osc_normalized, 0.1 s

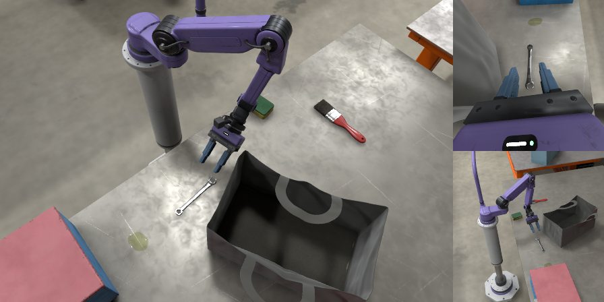R 377 -61 109, 17 -79 -59, -97 -24 5, 44. Camera 774 -363 1045, -37 34 -86, 65 76 2

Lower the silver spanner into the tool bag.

[0.006, -0.036, -0.064, 0.003, -0.022, -0.005, 0.07]
